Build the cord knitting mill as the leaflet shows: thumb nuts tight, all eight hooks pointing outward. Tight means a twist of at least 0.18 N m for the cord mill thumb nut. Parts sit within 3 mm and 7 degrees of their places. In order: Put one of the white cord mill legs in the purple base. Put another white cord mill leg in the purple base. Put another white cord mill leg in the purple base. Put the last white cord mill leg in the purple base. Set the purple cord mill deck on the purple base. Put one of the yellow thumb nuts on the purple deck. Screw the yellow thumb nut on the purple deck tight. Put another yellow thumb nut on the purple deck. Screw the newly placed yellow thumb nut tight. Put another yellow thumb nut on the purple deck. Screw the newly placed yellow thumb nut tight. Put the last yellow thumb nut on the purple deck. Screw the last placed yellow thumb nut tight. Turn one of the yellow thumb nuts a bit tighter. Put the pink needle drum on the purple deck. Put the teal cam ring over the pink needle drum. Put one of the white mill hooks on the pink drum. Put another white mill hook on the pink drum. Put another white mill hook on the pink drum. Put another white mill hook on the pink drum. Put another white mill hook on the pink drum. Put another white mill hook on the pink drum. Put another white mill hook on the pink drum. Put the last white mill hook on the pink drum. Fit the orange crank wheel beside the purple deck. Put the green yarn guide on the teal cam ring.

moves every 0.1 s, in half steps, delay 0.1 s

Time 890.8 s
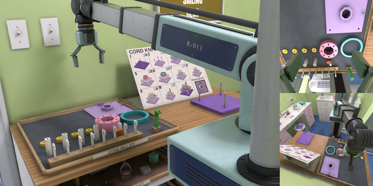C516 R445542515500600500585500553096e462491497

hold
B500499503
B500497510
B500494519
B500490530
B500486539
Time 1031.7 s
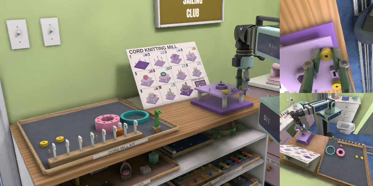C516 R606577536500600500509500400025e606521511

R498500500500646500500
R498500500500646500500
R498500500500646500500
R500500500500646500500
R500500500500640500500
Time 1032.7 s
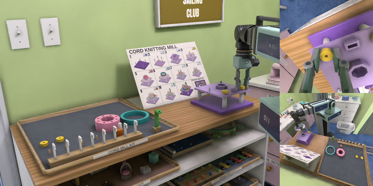C516 R606577536500600500402500482025e606522511

hold
R500500500500500500510
R500500500500500500509
hold
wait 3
R500500500500476500500
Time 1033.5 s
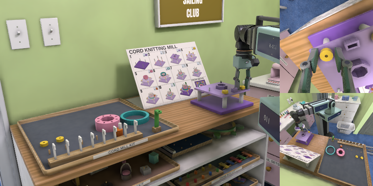C516 R606577536500600500402500482035e606521511

R500500500500430500500
R500500500500388500500
R500500500500362500500
R500500500500354500500
R500500500500352500500
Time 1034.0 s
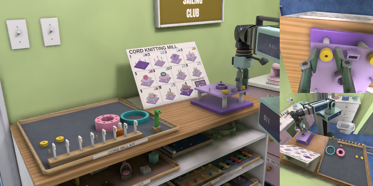C516 R606577536500600500437500422034e606521511

R500500500500352500500
R500500500500352500500
R500500500500350500500
R500500500500350500500
R500500500500350500500
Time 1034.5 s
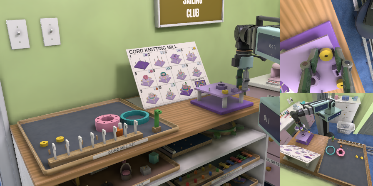C516 R606577536500600500527500404034e606521511

R500500500500352500500
R500500500500352500500
R500500500500352500500
R500500500500350500500
R500500500500350500500
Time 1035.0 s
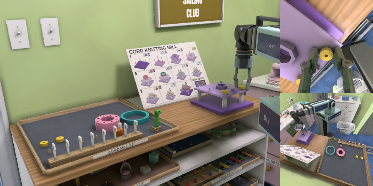C516 R606577536500600500597500476034e606522511

R500500500500350500500
R500500500500352500500
R500500500500352500500
R500500500500352500500
R500500500500352500500
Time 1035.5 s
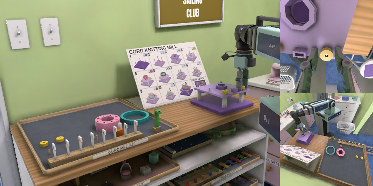C516 R606577536500600500560500580034e606522511

R500500500500352500500
R500500500500350500500
R500500500500350500500
R500500500500350500500
R500500500502352500500
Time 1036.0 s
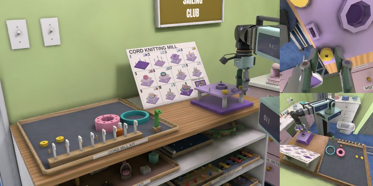C516 R606577536500600500459500591034e606521511

R500500500502352500500
R500500500500352500500
R500500500500376500500
R500500502500420500500
hold
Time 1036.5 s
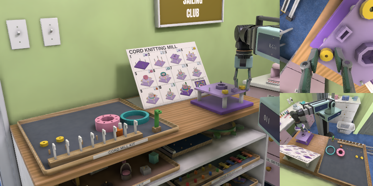C516 R606577536500600500404500526034e606521511

R500500500
hold
hold
R500500500500500500466
hold
hold
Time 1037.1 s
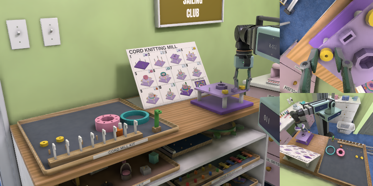C516 R606577536500600500401500517034e606522511

hold
hold
R500504500
R500508500500508500500
R500510500500548500500
R500510500500592500500
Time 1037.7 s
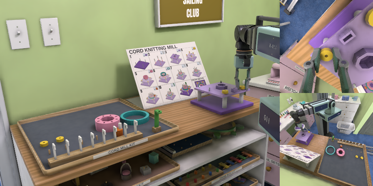C516 R606577536500600500403500523025e606522511

R500510500500628500500
R500510500500642500500
R500508500498648500500
R500508500498648500500
R500508500498650500500
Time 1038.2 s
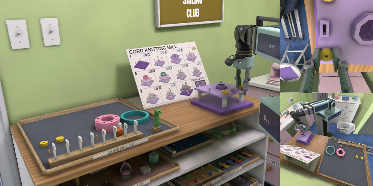C516 R606578536500600500453500588024e606522511

R500508500498648500500
R500508500500648500500
R500508500500648500500
R500508500500650500500
R500508500500650500500
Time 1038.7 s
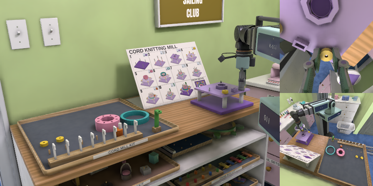C516 R606578536500600500561500579024e606522511

R500508500500650500500
R500508500500648500500
R500508500500644502500
R500508500500638502500
R500508500500628500500
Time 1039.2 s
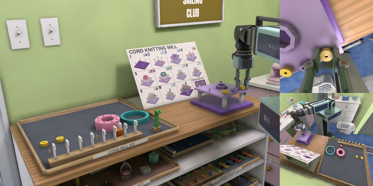C516 R606578536500600500600500491025e606522511

R500506500500622500500
R500506500500614500500
R500506500500608500500
R500506500500600500500
R500506500498592500500
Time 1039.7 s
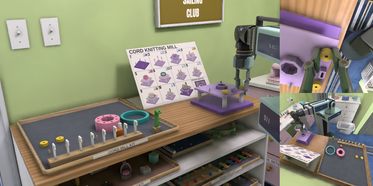C516 R606578536500600500569500428025e606522511

R500506500498584500500
R500506500498578500500
R500506500498572500500
R500506500500564500500
R500506500500556500500
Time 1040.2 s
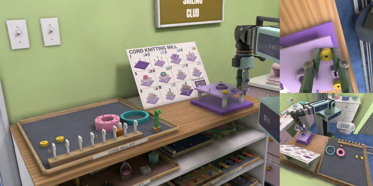C516 R606578536500600500517500401025e606522511

R500506500500548500500
R500506500500534500500
hold
hold
hold
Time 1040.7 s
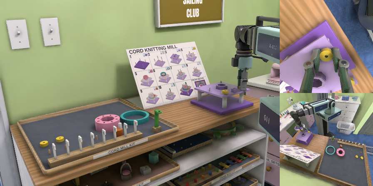C516 R606578536500600500496500400025e606522511

hold
R500506500500528500500
R500506500500554500500
R500506500500572500500
R500506500500574500500
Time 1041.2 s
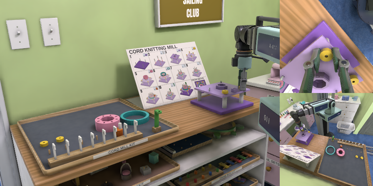C516 R606578536500600500476500403025e606522511

R500506500500568500500
R500506500500562500500
R500506500500556500500
R500506500500548500500
R500506500500534500500
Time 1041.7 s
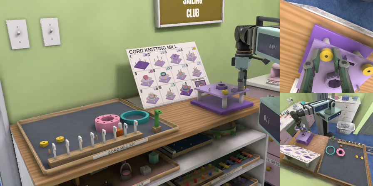C516 R606578536500600500439500421026e606522511

hold
hold
hold
hold
R500502500500502500511
R500498500
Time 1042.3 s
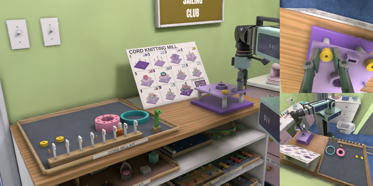C516 R606578536500600500433500426026e606522511

hold
hold
R500498500
R500496500
R500478500
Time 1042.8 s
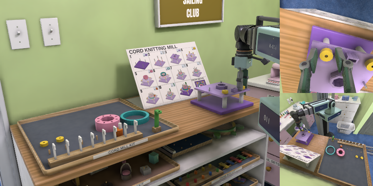C516 R606577536500600500433500426037e606522511

R498456500
R487432496500498500500
R470420488500496500500
R436438475500492500500
R404468464500486500500
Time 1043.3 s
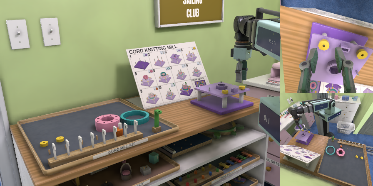C516 R604566535500600501433500425037e605514510

R376496452498482500500
R359510446498480500500
R352514441500478500500
R348516440500478500500
R348516440500478502500
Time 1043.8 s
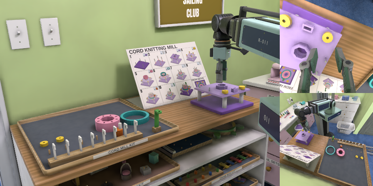C516 R577566525501600500444501417037e585512502

R348516440500478502500
R348516440498478502500
R346516440498478502500
R346516440498478502500
R346516440500478502500
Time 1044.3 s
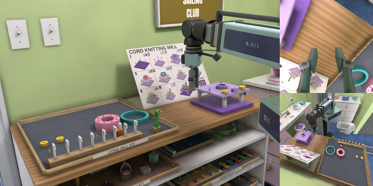C516 R546569513501600500457500410037e560514492

R346516440500478502500
R346516440500478502500
R346516442498478502500
R346516440498478502500
R346516440498478500500
